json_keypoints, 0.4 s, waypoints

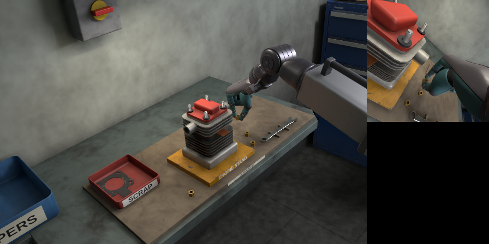R 776 101 103, 4 1 -100, 97 24 4, 0, tips 15 39 122, 16 63 122, 7 33 75, -8 28 67, -17 30 58. Base. Camera 30 644 658, 77 -37 -52, -49 -86 -11
{"arm": {"points": [771.5, 100.4, 222.7, 766.3, 98.9, 102.5, 785.7, 103.8, 103.2], "thumb": [15.1, 39.1, 122.0], "index": [15.7, 62.7, 122.1], "middle": [6.7, 32.7, 74.6], "ring": [-8.0, 28.4, 66.5], "little": [-16.9, 30.2, 57.8]}, "base": [0.0, 0.0, 0.000]}

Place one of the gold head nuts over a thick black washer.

{"arm": {"points": [772.4, 130.6, 310.0, 765.6, 128.8, 189.7, 785.6, 133.7, 190.3], "thumb": [15.4, 47.3, 118.7], "index": [16.7, 55.6, 121.1], "middle": [6.7, 32.0, 71.7], "ring": [-8.0, 29.5, 63.2], "little": [-16.6, 30.2, 58.1]}, "base": [0.0, -0.1, 0.000]}
